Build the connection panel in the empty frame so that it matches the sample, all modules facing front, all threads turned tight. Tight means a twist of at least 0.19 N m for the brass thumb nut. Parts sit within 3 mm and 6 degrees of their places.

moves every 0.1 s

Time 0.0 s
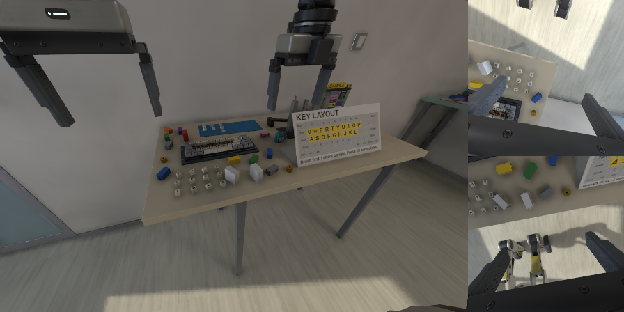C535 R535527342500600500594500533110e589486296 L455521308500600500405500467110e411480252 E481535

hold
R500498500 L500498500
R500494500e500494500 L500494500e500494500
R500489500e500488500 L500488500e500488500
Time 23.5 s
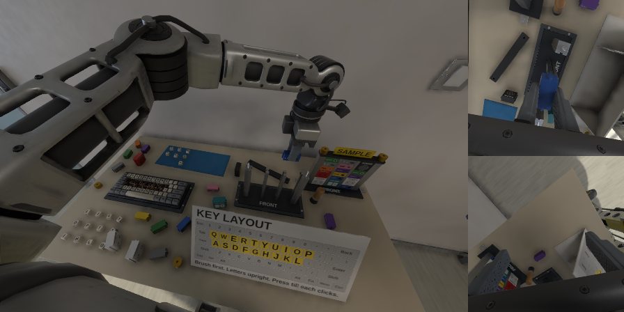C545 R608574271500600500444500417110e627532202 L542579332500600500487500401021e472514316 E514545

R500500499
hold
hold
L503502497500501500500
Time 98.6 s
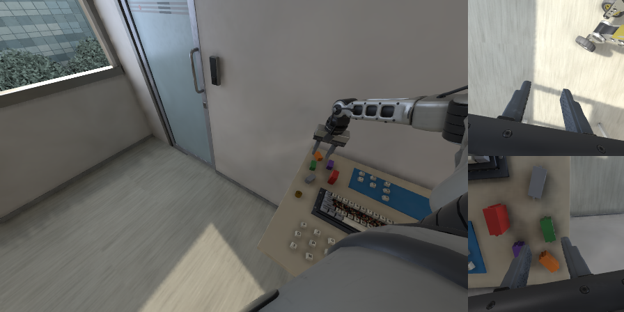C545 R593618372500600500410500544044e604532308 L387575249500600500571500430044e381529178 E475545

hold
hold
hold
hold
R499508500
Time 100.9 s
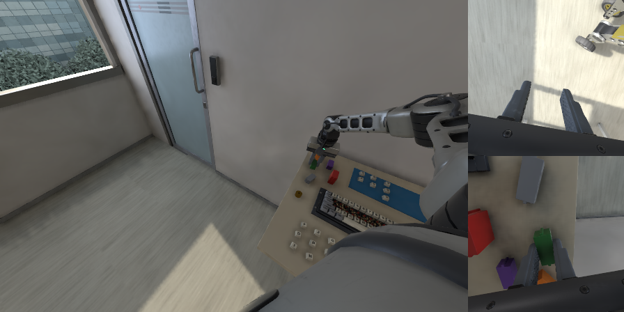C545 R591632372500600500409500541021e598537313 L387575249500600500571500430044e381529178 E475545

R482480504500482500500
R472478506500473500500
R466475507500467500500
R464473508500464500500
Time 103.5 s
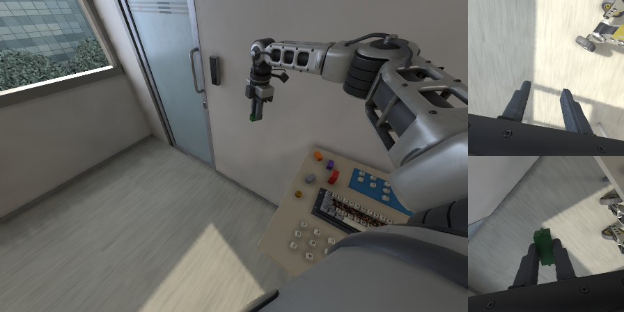C545 R521580387499600500541501409021e565521329 L387575249500600500571500430044e381529178 E475545

B493500501
B486500502
B478500502
B471500503
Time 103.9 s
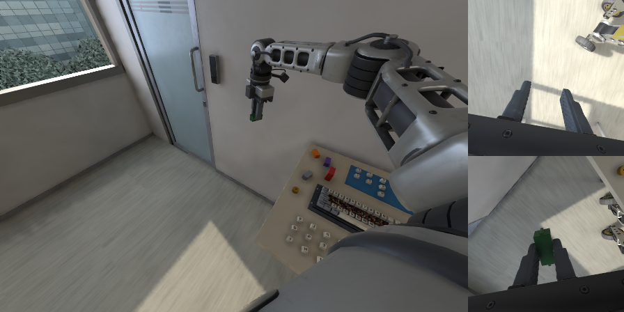C545 R521580387500600500541500409021e564521331 L387575249500600500571500430044e381529179 E475545

B464500504
B458500505
B452500505
B447499506
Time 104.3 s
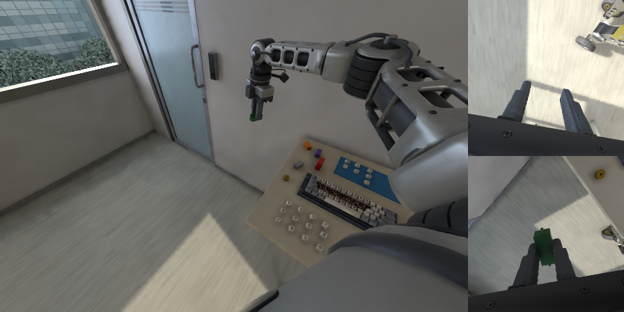C545 R521580387500600500541500409021e564521332 L387575249500600500571500430044e380529181 E475545

B442499507
B438500507
B434500507
B432500508
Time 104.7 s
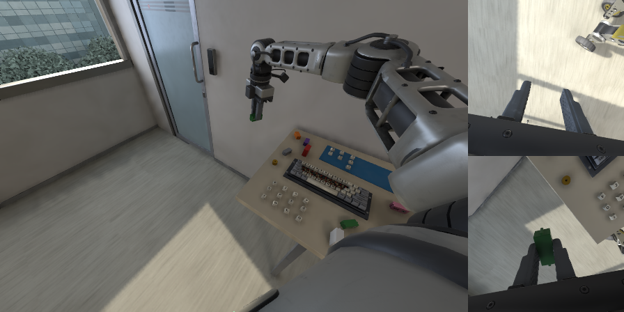C545 R521580387500600500541500409021e563521333 L387575249500600500571500430044e380529182 E475545

B430499508
B428499508
B427499508
B428500508
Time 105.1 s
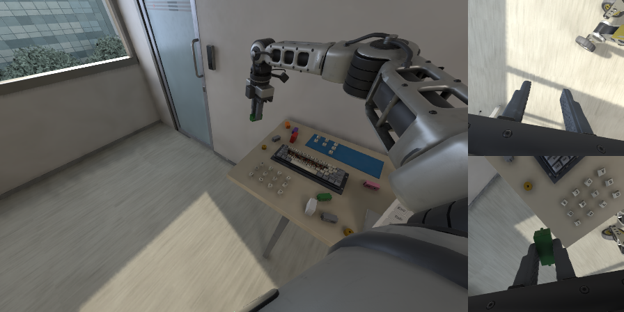C545 R521580387499600500541501409021e563521333 L386575249500600500571500430044e379529182 E475545

B429500508
B431500508
B434499507
B437499507
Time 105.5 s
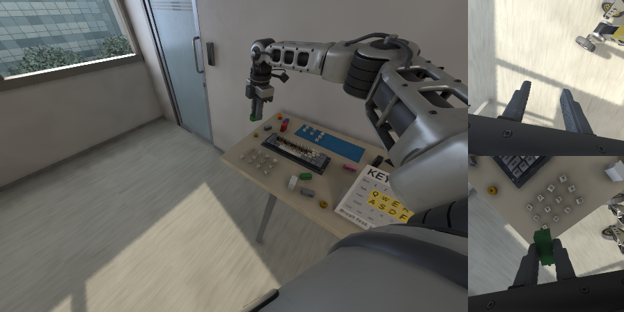C545 R521580387499600500541501409021e563521333 L387575249500600500571500430044e380529181 E475545

B441500507
B445500506
B451500505
B456500505
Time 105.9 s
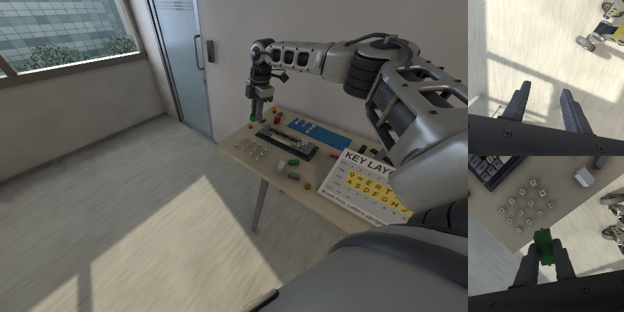C545 R521580387499600500541501409021e564521332 L386575249500600500571500430044e380529181 E475545

B463500504
B469500504
B476500503
B484500502
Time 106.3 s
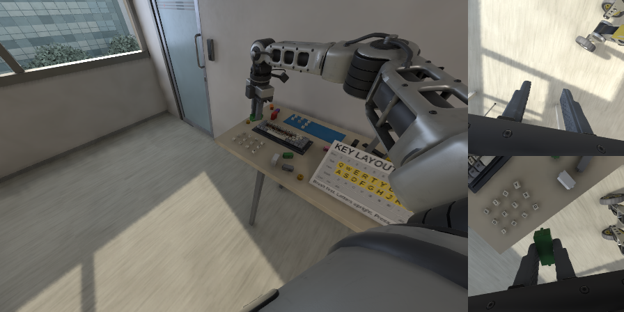C545 R521580387499600500541501409021e564521331 L386575249500600500571500430044e381529179 E475545

B491500501
hold
hold
hold
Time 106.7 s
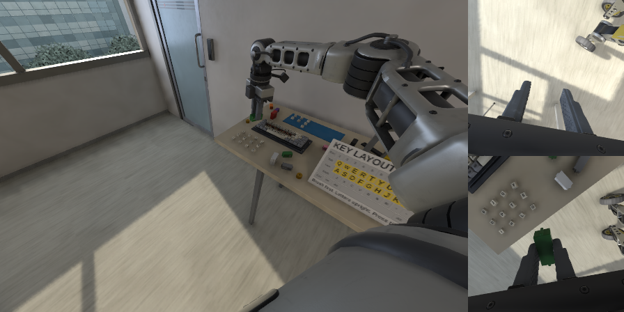C545 R521580387499600500541501409021e565521329 L387575249500600500571500430044e381529178 E475545

hold
hold
hold
B502500496
B506500489
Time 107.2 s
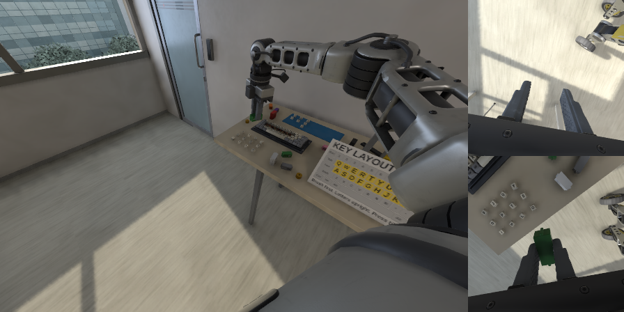C545 R521580387499600500541501409021e564521330 L386575249500600500571500430044e382529177 E475545

B511500479
R501501501 B515500470
L500500501 B520499462
R501500500 L500500501 B524499454
